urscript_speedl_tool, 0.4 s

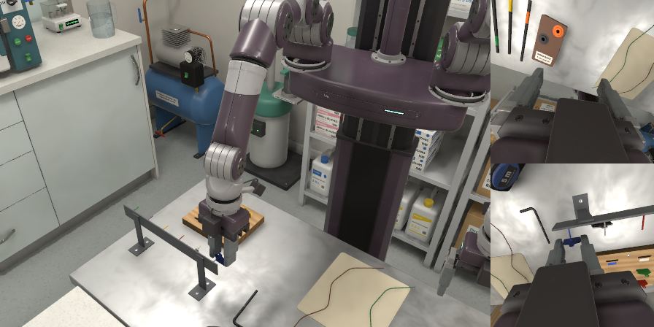R -48 689 626, -5 99 -10, -78 3 63, 29. L 398 636 477, 0 100 0, -88 0 47, 94. Base. Camera 781, 0 59 81, 100 0 0

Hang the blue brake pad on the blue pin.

speedl(in_tool([0.003, 0.003, 0.006, 0.00, 0.00, 0.00]), a=5) # right
rq_move(183) # right
speedl(in_tool([0.000, 0.000, 0.000, 0.00, 0.00, 0.00]), a=5) # left
rq_move(0) # left
set_base([0.000, 0.000, 0.000])
